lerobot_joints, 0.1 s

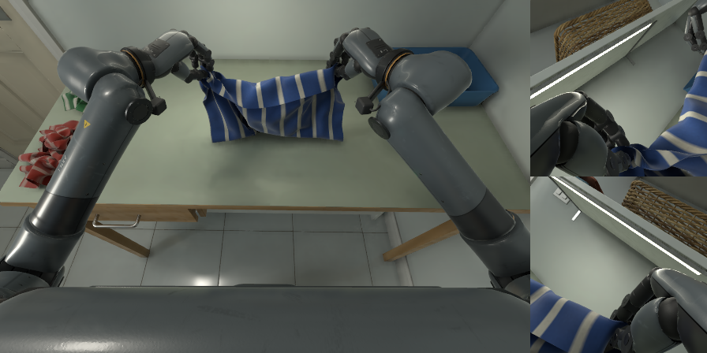R joints 10 44 -18 132 22 -49 28, 584 -150 1033, 53 24 -81, 74 33 58, 0, tips 13 42 122, 24 50 125, 6 57 123, -13 50 121. L joints 11 37 -12 130 39 -52 8, 581 136 1027, 47 -32 -82, -68 46 -57, 0, tips 17 -41 122, 25 -59 124, 6 -56 127, -13 -51 121. Torso joints 632. Base. Head 0 60. Camera 116 0 1370, 50 0 -87, 0 -100 0
{"right_j1.pos": 10.5, "right_j2.pos": 43.7, "right_j3.pos": -17.5, "right_j4.pos": 131.6, "right_j5.pos": 22.0, "right_j6.pos": -49.1, "right_j7.pos": 27.8, "right_grip.pos": 0, "right_thumb_x.pos": 13.0, "right_thumb_y.pos": 41.6, "right_thumb_z.pos": 122.5, "right_index_x.pos": 23.8, "right_index_y.pos": 50.4, "right_index_z.pos": 124.8, "right_middle_x.pos": 5.6, "right_middle_y.pos": 56.8, "right_middle_z.pos": 122.6, "right_ring_x.pos": -12.8, "right_ring_y.pos": 50.0, "right_ring_z.pos": 120.6, "left_j1.pos": 10.7, "left_j2.pos": 37.0, "left_j3.pos": -12.0, "left_j4.pos": 130.1, "left_j5.pos": 38.6, "left_j6.pos": -51.6, "left_j7.pos": 8.1, "left_grip.pos": 0, "left_thumb_x.pos": 17.0, "left_thumb_y.pos": -41.3, "left_thumb_z.pos": 122.0, "left_index_x.pos": 24.6, "left_index_y.pos": -58.9, "left_index_z.pos": 123.5, "left_middle_x.pos": 5.6, "left_middle_y.pos": -56.3, "left_middle_z.pos": 126.5, "left_ring_x.pos": -12.9, "left_ring_y.pos": -51.3, "left_ring_z.pos": 121.1, "t1.pos": 632.1, "forward.pos": 0.0, "left.pos": 0.0, "turn_left.pos": 0.0, "pan.pos": 0.1, "tilt.pos": 60.2}

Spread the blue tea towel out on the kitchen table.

{"right_j1.pos": 11.3, "right_j2.pos": 41.9, "right_j3.pos": -17.2, "right_j4.pos": 127.2, "right_j5.pos": 20.7, "right_j6.pos": -43.6, "right_j7.pos": 26.4, "right_grip.pos": 0, "right_thumb_x.pos": 20.2, "right_thumb_y.pos": 67.0, "right_thumb_z.pos": 110.3, "right_index_x.pos": 22.9, "right_index_y.pos": 34.4, "right_index_z.pos": 117.3, "right_middle_x.pos": 5.6, "right_middle_y.pos": 53.1, "right_middle_z.pos": 121.0, "right_ring_x.pos": -12.7, "right_ring_y.pos": 50.6, "right_ring_z.pos": 121.4, "left_j1.pos": 11.8, "left_j2.pos": 33.6, "left_j3.pos": -12.8, "left_j4.pos": 126.4, "left_j5.pos": 33.4, "left_j6.pos": -47.8, "left_j7.pos": 8.8, "left_grip.pos": 0, "left_thumb_x.pos": 20.2, "left_thumb_y.pos": -63.6, "left_thumb_z.pos": 111.7, "left_index_x.pos": 23.6, "left_index_y.pos": -46.5, "left_index_z.pos": 118.5, "left_middle_x.pos": 5.6, "left_middle_y.pos": -43.6, "left_middle_z.pos": 120.0, "left_ring_x.pos": -13.0, "left_ring_y.pos": -51.2, "left_ring_z.pos": 121.1, "t1.pos": 632.1, "forward.pos": -0.1, "left.pos": 0.0, "turn_left.pos": 0.0, "pan.pos": 0.1, "tilt.pos": 60.2}
